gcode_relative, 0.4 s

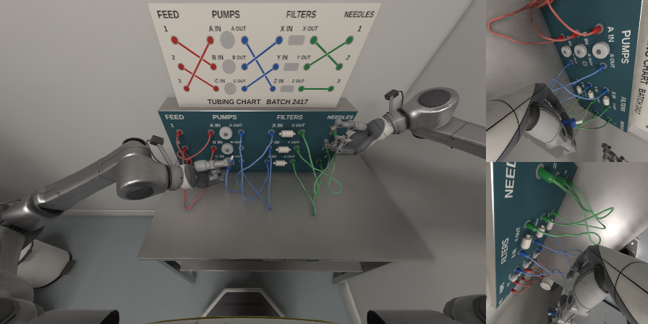R 540 -259 380, 9 100 0, 0 0 -100, 17, tips 16 27 122, 18 74 124, 7 47 80, -11 44 71. L 459 34 334, 22 -97 9, -45 -2 89, 2, tips 18 -38 121, 18 -64 124, 7 -49 68, -11 -47 60. Base. Head 0 46. Camera 135 -1 684, 69 0 -72, 0 -100 0

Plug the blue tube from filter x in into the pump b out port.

T1 G91 G1 X0.0 Y0.0 Z0.0 A0.0 B0.0 C0.0 S17.4
T2 G91 G1 X0.0 Y0.0 Z0.0 A0.0 B0.0 C0.0 S0.0
